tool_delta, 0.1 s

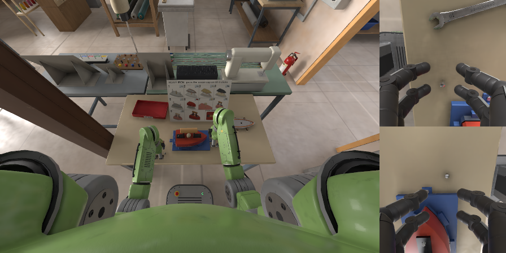R 153 725 319, 0 100 0, 1 0 -100, 40, tips 18 -28 147, 18 28 147, -18 28 146, -18 -29 147. L -188 782 260, 0 100 0, -1 0 100, 35, tips 18 26 146, 18 -26 146, -18 -25 146, -18 26 146. Base. Head 0 60. Camera 820, 0 87 50, 100 0 0

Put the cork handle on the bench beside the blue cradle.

R471493463499500500501t500500500i500501500m500500500r500499500 L500500500500500500501t500500500i500500500m500500500r500500500 E500499
